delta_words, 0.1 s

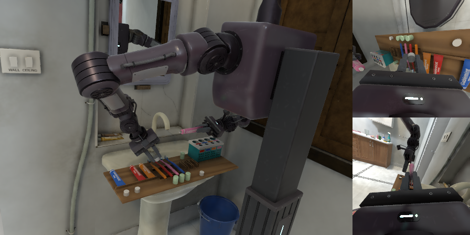R 147 389 1037, -83 0 -56, -52 -37 77, 8. L -32 479 892, 52 80 30, -75 60 -27, 21. Base. Camera 623, 4 31 95, 99 -11 0

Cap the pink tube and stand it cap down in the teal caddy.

R right 0 tipaway 0 close 1 L right 10 up 28 away 17 tipnear 2 ccw 11 tipright 20 close 20 B500500500
